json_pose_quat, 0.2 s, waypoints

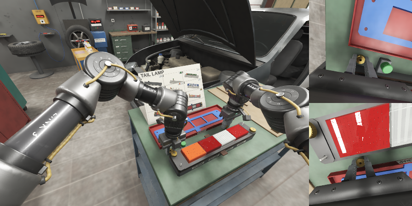R 694 -322 26, 0 0 -100, -53 85 0, 23. L 505 -21 15, 0 0 -100, 53 -85 0, 23. Base. Camera 138 10 556, 80 10 -59, 12 -99 0
{"right": {"position": [0.694, -0.322, 0.026], "rotation": [0.002, 0.276, -0.961, 0.001], "gripper": 0.023}, "left": {"position": [0.505, -0.021, 0.015], "rotation": [0.001, -0.962, -0.275, 0.000], "gripper": 0.023}, "base": [0.000, 0.000, 0.000]}

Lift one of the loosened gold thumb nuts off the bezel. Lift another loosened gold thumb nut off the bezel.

{"right": {"position": [0.695, -0.322, 0.016], "rotation": [0.000, 0.278, -0.961, 0.002], "gripper": 0.000}, "left": {"position": [0.505, -0.021, 0.014], "rotation": [0.000, -0.962, -0.275, 0.000], "gripper": 0.000}}
